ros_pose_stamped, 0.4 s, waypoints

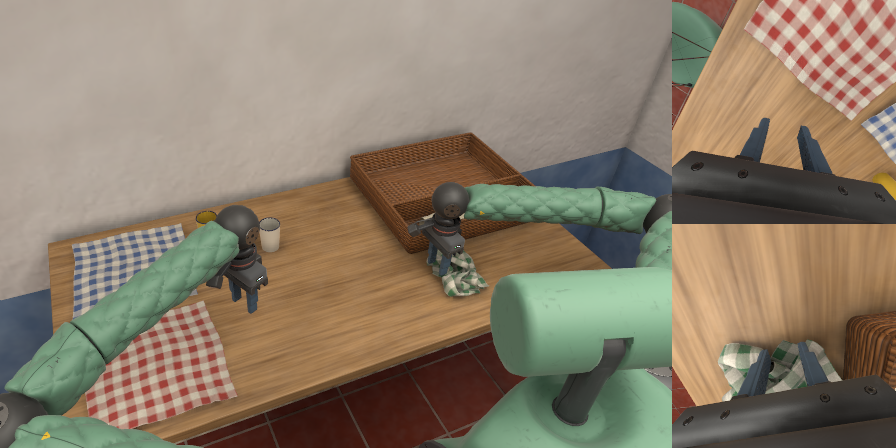R 650 -311 37, 0 0 -100, 100 -2 0, 39. L 679 209 124, 0 0 -100, 94 34 0, 40. Base. Camera -130 466 1019, 67 -40 -63, -48 -87 4
right_pose: {position: {x: 0.6503, y: -0.3112, z: 0.0365}, orientation: {x: -0.713, y: -0.701, z: 0.002, w: 0.000}}
right_gripper: {position: 0.0391}
left_pose: {position: {x: 0.6793, y: 0.2092, z: 0.1236}, orientation: {x: 0.573, y: 0.820, z: 0.000, w: 0.001}}
left_gripper: {position: 0.0402}
base: {forward: 0.0000, left: 0.0000, turn_left: 0.000}

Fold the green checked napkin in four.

right_pose: {position: {x: 0.6496, y: -0.3112, z: 0.0364}, orientation: {x: -0.717, y: -0.697, z: 0.003, w: -0.002}}
right_gripper: {position: 0.0331}
left_pose: {position: {x: 0.6792, y: 0.2096, z: 0.1236}, orientation: {x: 0.573, y: 0.820, z: -0.001, w: 0.001}}
